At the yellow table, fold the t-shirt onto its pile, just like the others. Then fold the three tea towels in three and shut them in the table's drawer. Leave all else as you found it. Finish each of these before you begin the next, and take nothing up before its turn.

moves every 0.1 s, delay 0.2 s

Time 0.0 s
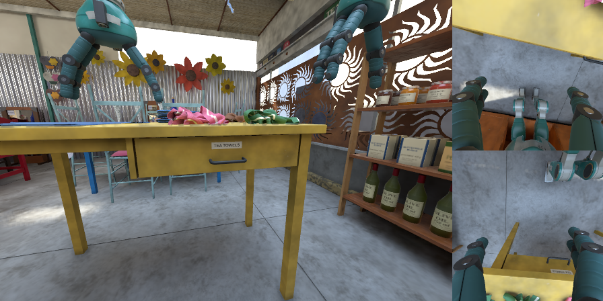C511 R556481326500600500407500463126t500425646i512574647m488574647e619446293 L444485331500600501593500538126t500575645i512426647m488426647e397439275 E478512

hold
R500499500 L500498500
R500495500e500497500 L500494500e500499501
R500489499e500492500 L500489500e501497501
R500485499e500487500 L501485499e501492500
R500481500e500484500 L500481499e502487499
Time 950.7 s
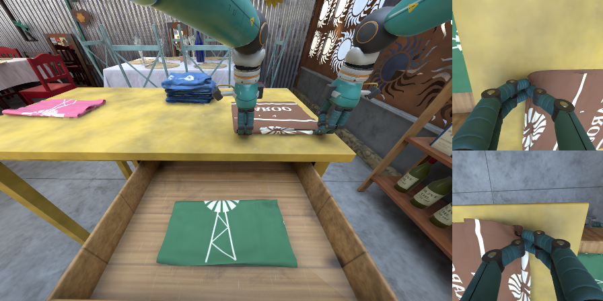C538 R573558350500599510501510401000t500500643i512498644m488501645e593462283 L512557353505599515501485599000t500506646i512495646m488494647e471480283 E500538

R500489502503500500500 L501490500502500500500
R500489502504501500500 L500490502503500500500
R499490502504500500500i500487493 L500491502503500501500
R499490503503500500500 L500490502503500501500
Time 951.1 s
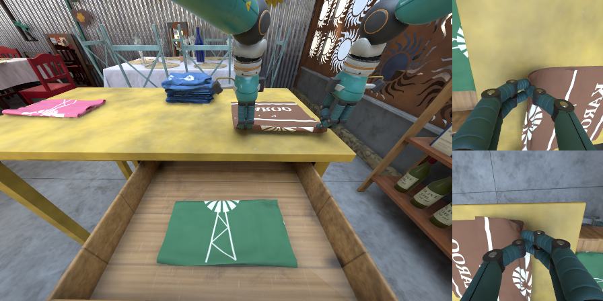C538 R573552351500599516500516401000t500501642i512498644m488499645e595458281 L512551353505598518501482598000t500506646i512495646m488494647e466474286 E500538

R500492503503500500500 L500492502502500500500
R500493503e499492499 L500494503502500500500
R500496502502500500500 L500495503
R499497502 L500497502
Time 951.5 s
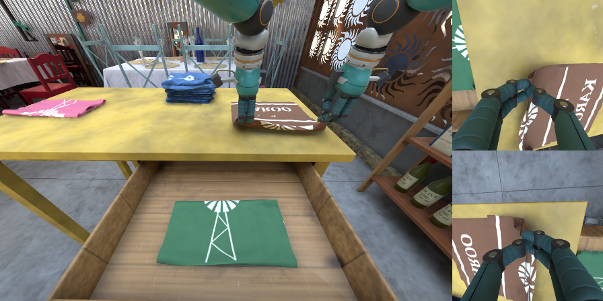C538 R573549353500598520501520402000t500501642i512498644m488499645e596455281 L512548355504597522501478598000t500506646i512495646m488494647e464470287 E500538

L500500500
hold
hold
hold
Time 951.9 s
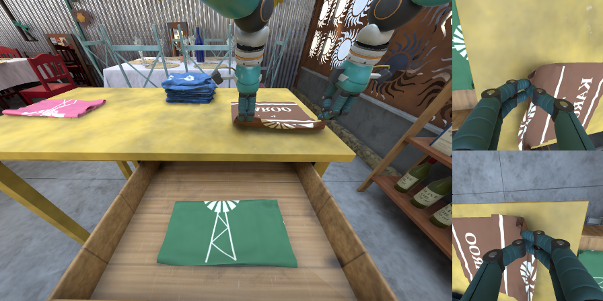C538 R573548353500598521501521402000t500501642i512498644m488499645e596454281 L512547355504597522501478598000t500506646i512495646m488494647e464470287 E500538

L500500500
hold
Ri500488493
Rt500508494i500496496m500494495 L500502499
R500501499499500500500t500491500i500510501m500509500 L500503499
R500502499498500500500t500479503i500515502m500518501 L499504499
R500502498498500500500i500517503m500519502 L499505499499500500500
R500503498498500500500t500482505i500517504 L500507498498500500500
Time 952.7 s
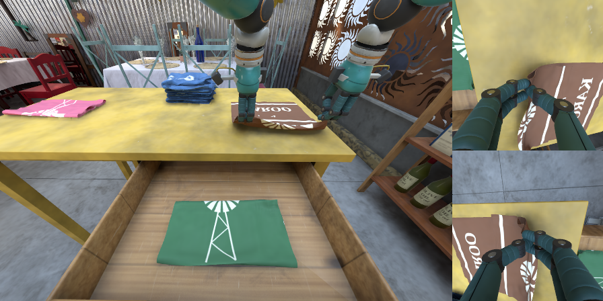C538 R573549353500598519501519402000t500497641i512503643m488504644e596454281 L512548354504597522501478598000t500506646i512495646m488494647e464470287 E500538

R500503498497500500500i500510502 L501508498498500500500
R500503497496500500500m500503501 L500509498498500499500
R500503497497500500500 L500509498498500499500
R500504498497500500500 L499508498
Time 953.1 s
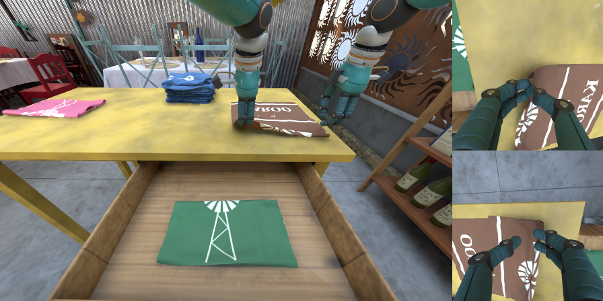C538 R573550352500599515501515401023t500480646i512519647m488520646e595456281 L512552354504598519501481598000t500506646i512495646m488494647e465474286 E500538

R501503498497500500500 L500508497498500500500
R501502498497500500500 L500508498
R500502498497500500500 L501506498499500499500
L500504499
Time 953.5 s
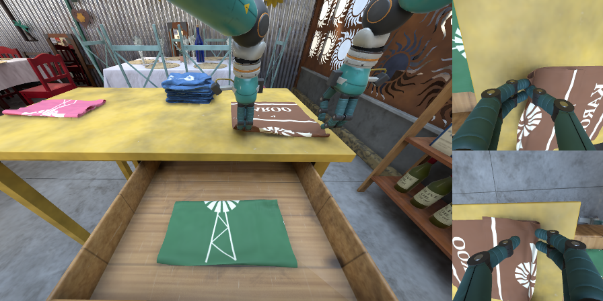C538 R573551351500599511500511401024t500479646i512520647m488520647e594457282 L512555353505599516501484599000t500506646i512495646m488494647e467477285 E500538

R500502499499500500500 L499503500499500500500
hold
hold
hold
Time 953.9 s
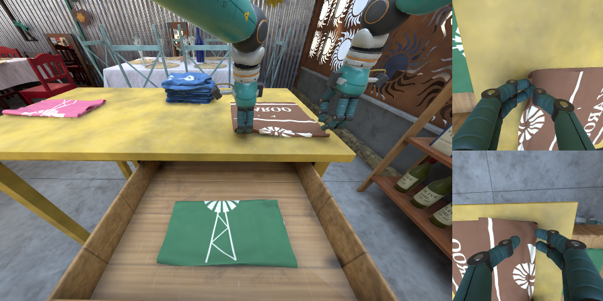C538 R573551350500600509501509400024t500479646i512520647m488520647e593458282 L512556352505599515501485599000t500506646i512495646m488494647e468478284 E500538

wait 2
R500501499t500503499i500498499m500498499
R499502498t500506498i500495499m500495499
R499504497501500500500t500502499i500498499m500498499
R499505497502500500500t500504499i500496499m500496499
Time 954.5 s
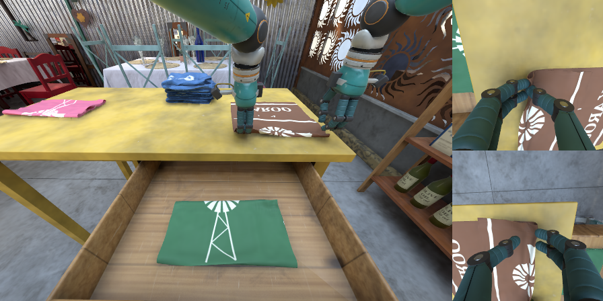C538 R573552350500600509500509400019t500482645i512518646m488519646e594458282 L512556352505599515501485599000t500506646i512495646m488494647e468478284 E500538

R499506496502500500500t500498502i500501501m500501501
R498506495502500500500t500498501m500501501
R498506496502500500500t500497501
R499505496
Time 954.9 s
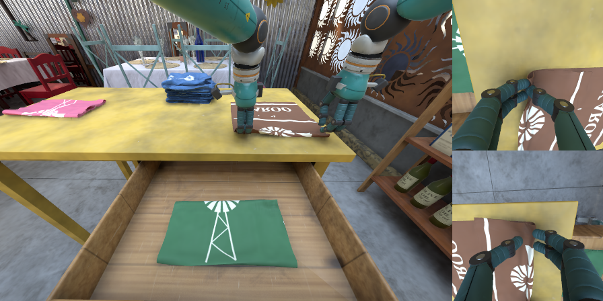C538 R572554348500599512501512401018t500482645i512517646m488517647e595458281 L512556352505599515501485599000t500506646i512495646m488494647e468478284 E500538

R499505497501500500500
R499504498501500500500
R500502499
hold
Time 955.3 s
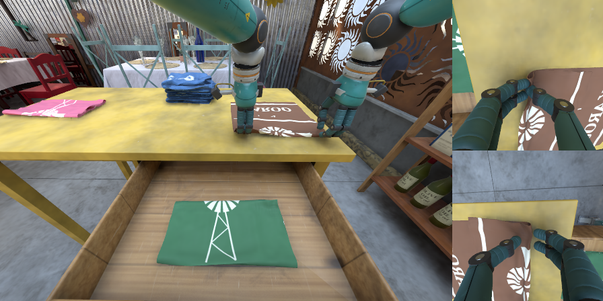C538 R572556347500599513501513401019t500481646i512517647m488518647e596458281 L512556352505599515501485599000t500506646i512495646m488494647e468478284 E500538

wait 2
R500501500
R500503500
R500506500
R500507500
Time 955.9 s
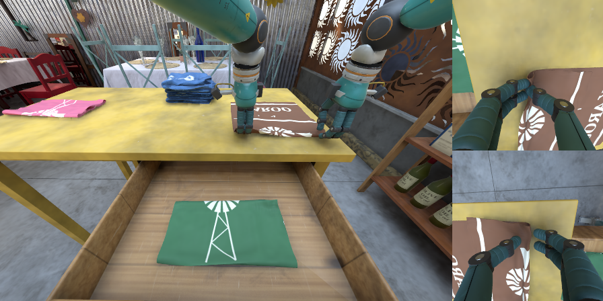C538 R572557347500599514500514401019t500481646i512517647m488518647e596458281 L512556352505599515501485599000t500506646i512495646m488494647e468478284 E500538

R500506500
R500504500
R500503500
Ri500501500
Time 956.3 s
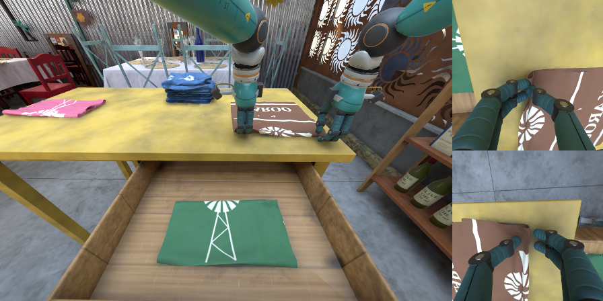C538 R572559347500599514500514401019t500481646i512517646m488518647e595460282 L512556352505599515501484599000t500506646i512495646m488494647e468478284 E500538

hold
Rm500501500
L500500500
R500503502i500502501
R500502503
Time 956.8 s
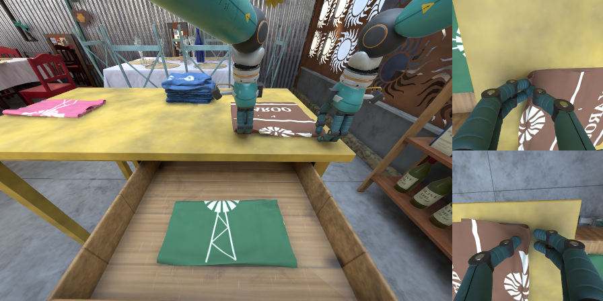C538 R572559347500599514500514401019t500481646i512517646m488517646e595460282 L512557352505599515501485599000t500506646i512495646m488494647e468478284 E500538

R500503505m500501501
R500503506
R500503506
R500503506
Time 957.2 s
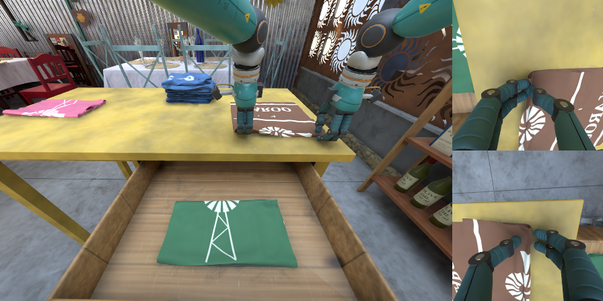C538 R572559348500599513500513401020t500481646i512518646m488518646e594461282 L512556352505599515501485599000t500506646i512495646m488494647e468478284 E500538

R500503506i500500501
R500503506
R500503506
R500504505m500499500
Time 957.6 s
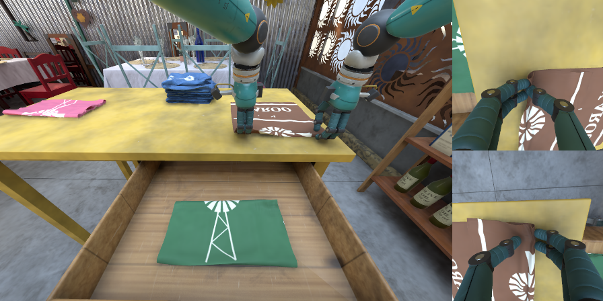C538 R572559351500599513500513401021t500481646i512519646m488519647e593462283 L512556352505599515501485599000t500506646i512495646m488494647e468478284 E500538

hold
hold
hold
Ri500499501
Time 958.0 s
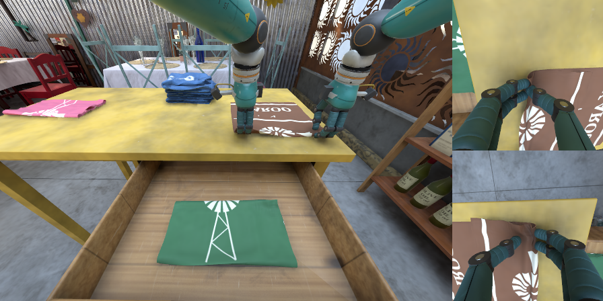C538 R572559352500599513500513401020t500481646i512519647m488518647e592463283 L512556352505599515501485599000t500506646i512495646m488494647e468478285 E500538

R501503502t500505500i500495500m500495500
hold
R500503502t500505500i500495500m500495500
R500503502t500505500i500496500m500495500
R500503502t500505500i500496500m500495500
R501503502t500506500i500496500m500495500
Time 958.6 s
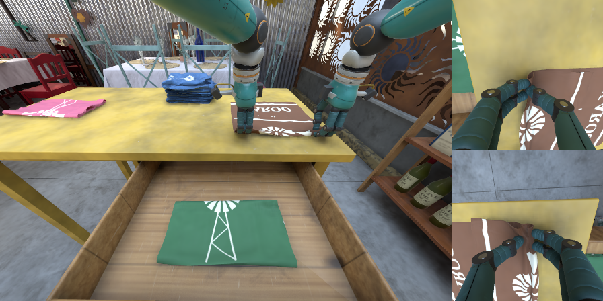C538 R572559353500599514500514401010t500486646i512513646m488513647e592463284 L512556352505599515501485599000t500506646i512495646m488494647e468478284 E500538

Rt500506499i500496500m500495500
Rt500506499i500496500m500495500
R500502500t500506499i500496500m500495500
Ri500495500m500494499
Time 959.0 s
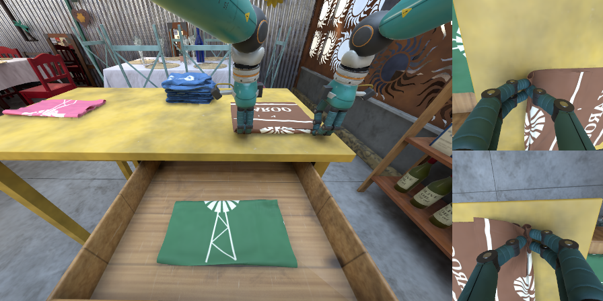C538 R572559353500599514500514401000t500491646i512509647m488508647e591464284 L512556352505599515501484599000t500506646i512495646m488494647e468478284 E500538

Rt500501499i500495500m500493499
Ri500494500m500498499
Ri500493499m500498499
Ri500496499m500497499
Rt500512495i500493496m500490496
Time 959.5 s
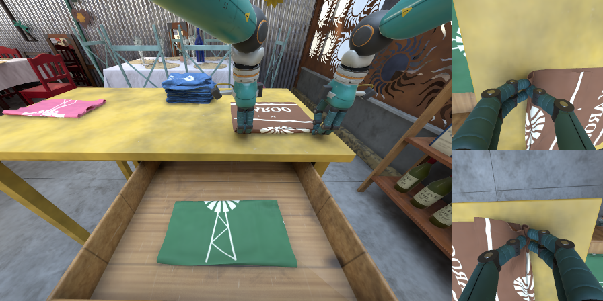C538 R572559353500599514500514401000t500489646i512505647m488507647e591464284 L512556352505599515501485599000t500506646i512495646m488494647e468478284 E500538

Rt500521489i500486492m500483492
Rt500528484i500481489m500478489
Rm500479489
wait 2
R501499500500500500500 L500498501
R501496501501500500500 L500495502501500501500
R500491502502500500500t500526485 L501492503502500501500
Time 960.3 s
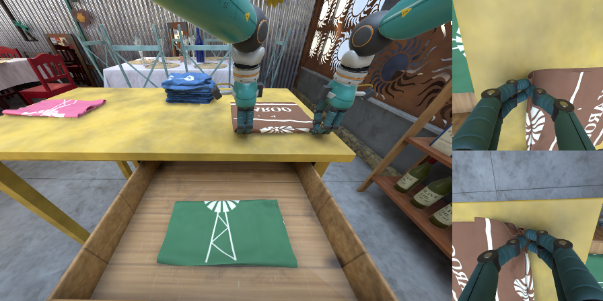C538 R571559353500599514500514401000t500491646i512504646m488505647e591464284 L512556352505599515501485599000t500506646i512495646m488494647e468478284 E500538

R500487503503500500500 L501490504502499501500
R500483504503500500500 L500487504502499502500
R500481504503500500500 L500485505503499502500
R500478506504500500500 L500481507504499502500
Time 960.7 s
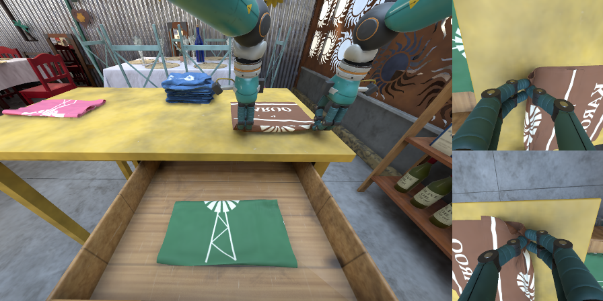C538 R572555354500598517501517402000t500491646i512504646m488504647e593460283 L512552354504598518500482598000t500506646i512495646m488494647e468475285 E500538

R499476507504500500500 L499478508504499502500
R499475507504500500500 L499477508504500502500
R499475508504500500500 L499477509504500501500
R498475509504500500500 L499477509504500500500
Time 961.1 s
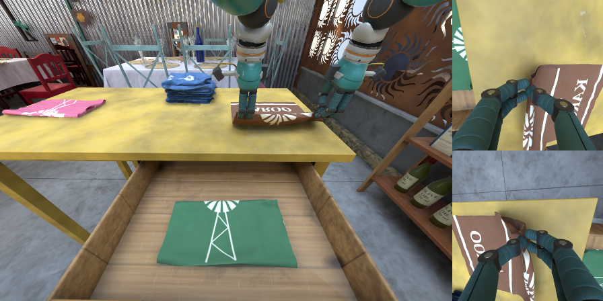C538 R571545357500597523500523403000t500491646i512504646m488504647e595453281 L512543357500597524500476597000t500506646i512495646m488494647e467469286 E500538

R499476510504500500500 L499477509504500500500
R499476510504500500500 L499476509504500500500
R499476509504500500500e499486497 L498475509504500500500
R498475507505500500500e500485496 L499474508504500500500
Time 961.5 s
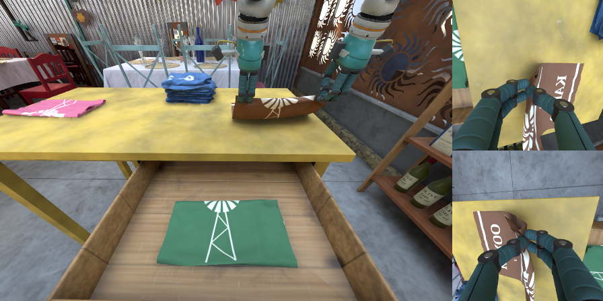C538 R571534361500596529500529404000t500491646i512504646m488504647e595448280 L512533361500596530500470596000t500506646i512495646m488494647e466462286 E500538

R499475506504500500500e501486495 L499475506504500500500
R500474504503500500500 L499474505504500500500
R499475503503500500500 L498475503503500500500
R497473503503500500500 L498473503502500500500
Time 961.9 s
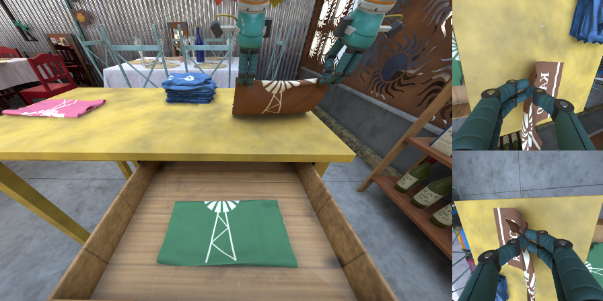C538 R570522365500594535500535406000t500491646i512504646m488504647e595442278 L511520364500593536500464593000t500505646i512495646m488494647e464455287 E500538

R497473502503500500500 L497473502502500500500
R497474501 L497474501502500500500e496481498
R496474501502500500500 L496473502502500500500
R495473501503500500500 L495474501502500500500
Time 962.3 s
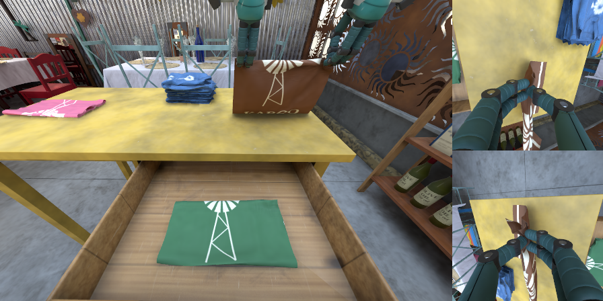C538 R569510366500592539500539408000t500491646i512504646m488504647e596437276 L510509365500592539500461592000t500505646i512495646m488494647e462447286 E500538

R495475500502500500500 L495475500502500500500
R494474500502500500500 L494474500503500500500
R494474499502500500500 L494474499
R494475497 L493475498501500500500
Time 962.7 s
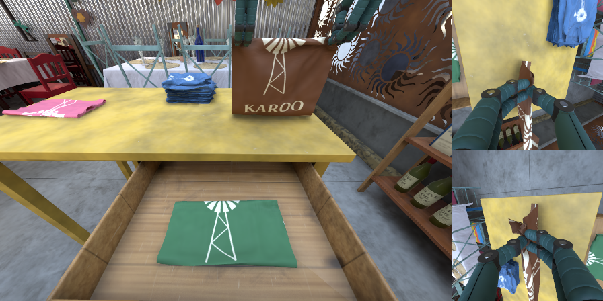C538 R567498366500591543500543409000t500491646i512504646m488504647e596431274 L508497366500590543500457590000t500505646i512495646m488494647e458440285 E500538

R492475495 L492475496
R491476493 L491476493
R490477491 L490477491499500500500
R489479489499500500500 L489479489
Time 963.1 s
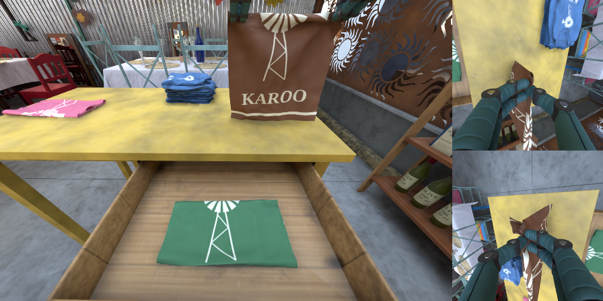C538 R564487364500590543500543410000t500491646i512504646m488504647e595427271 L504486364500590544500456590000t500505646i512495646m488494647e454433284 E500538

R488481487e497486493 L488481487
R486484484e498485492 L486484485499499500500
R485488482499500500500 L485488483
R485493481 L484494480499500500500
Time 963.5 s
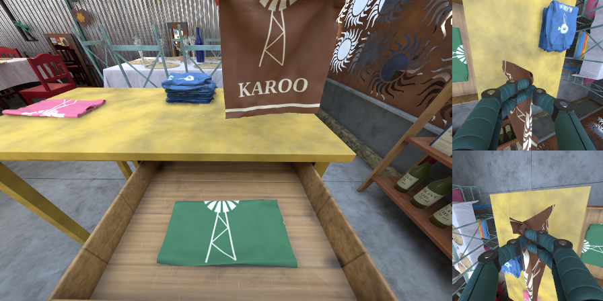C538 R559480359500590543500543410000t500491646i512504646m488504647e595421268 L500478359500590543500457590000t500505646i512495646m488494647e446425281 E500538

R485497480499500500500 L484497479498500500500
R485500478498500500500 L484500478
R485500477 L485500478498500500500e479487490
R486500477498500500500 L486500478
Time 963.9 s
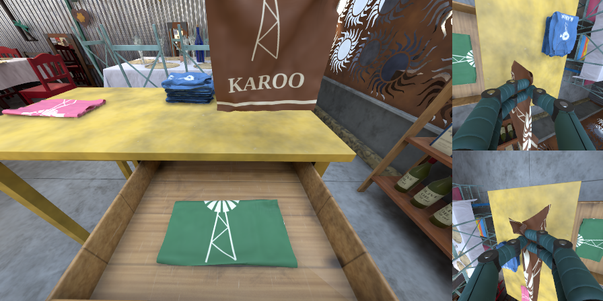C538 R552477351500591542500542409000t500491646i512504646m488504647e595417265 L493476350500591541499459591000t500505646i512495646m488494647e435419278 E500538

R487500477 L486499477
R487501477 L486500477498500500500
R486500477499499500500 L487500478
R486500477498499500500 L487500477
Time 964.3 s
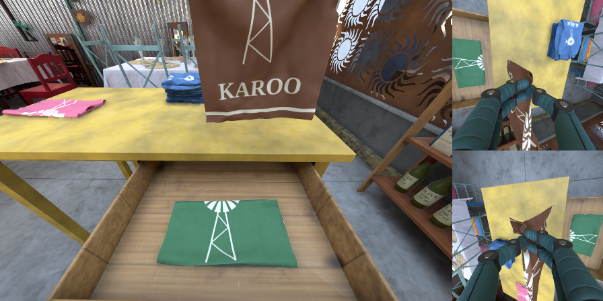C538 R546477339500592540500540408000t500491646i512504646m488504647e596414262 L486476339500592540499460592000t500505646i512495646m488494647e426414273 E500538

R487500477498500500500 L487500477499500500500
R487500476e496491494 L486500477498500500500
R487500476498500500500e496490493 L486500477498500500500
R487502477 L487502477498500500500
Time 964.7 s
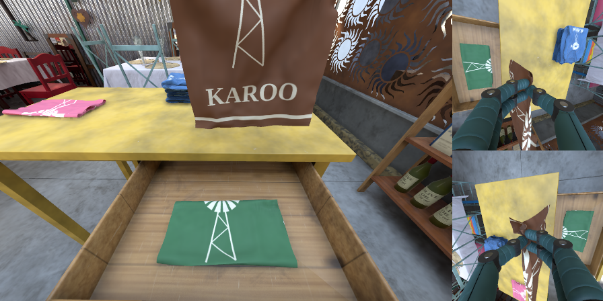C538 R540477331500592538501538408000t500491646i512504646m488504647e596411259 L481476330500592539499461592000t500505646i512495646m488494647e417411268 E500538

R487505478497500500500 L487505478497500500500
R487508479497500500500 L487508478496500501500
R488510480497500500500 L488510479
R490512481497500500500 L490511482498500500500
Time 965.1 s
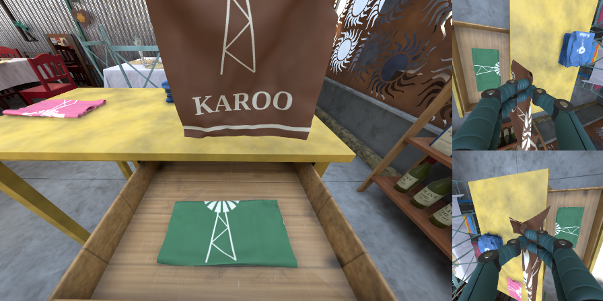C538 R534479319500594535500535406000t500491646i512504646m488504647e594408258 L474478319500594535500465594000t500505646i512495646m488494647e410411264 E500538

R491511483 L491510484497500500500
R493510487498500500500 L492510487
R494508490 L494509489498500500500
R495507492498500500500 L496507492
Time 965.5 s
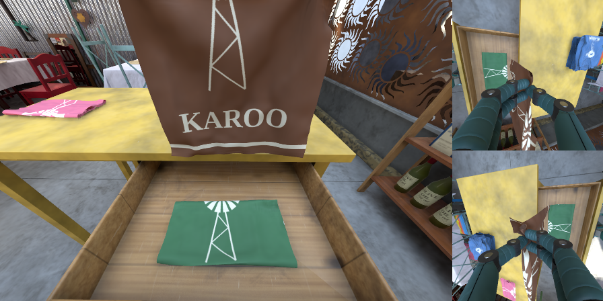C538 R530484313500595533500533405000t500491646i512504646m488504647e593408259 L471482313500595532500468595000t500505646i512495646m488494647e405412262 E500538

R497504494 L497504494499500500500
R499502497 L498502497
R499501499
hold
